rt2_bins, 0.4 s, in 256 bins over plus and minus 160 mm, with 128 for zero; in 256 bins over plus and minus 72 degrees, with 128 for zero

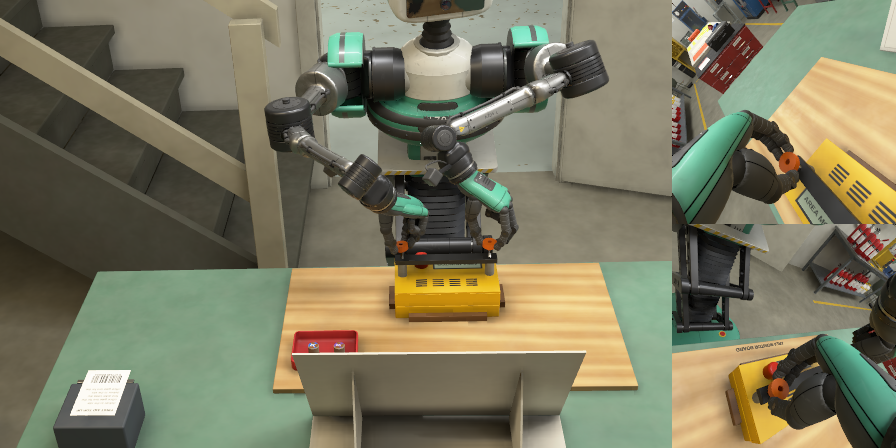R 536 -84 147, 0 2 -100, -69 72 1, 18, tips 15 28 124, 24 61 126, 7 61 125, -10 43 56, -22 41 51. L 534 82 149, 1 0 -100, -32 -95 0, 19, tips 16 -31 124, 23 -66 125, 7 -64 125, -10 -43 56, -22 -42 51. Base. Camera 2077 -64 1151, -85 -8 -53, -6 100 -6

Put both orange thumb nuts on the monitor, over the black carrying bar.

0 128 129 124 128 128 128 247 128 128 128 128 128 128 128 128 128 128 128 128 128 128 128 128 128 124 128 128 128 246 127 128 128 128 128 128 128 128 128 128 128 128 128 128 128 128 128 128
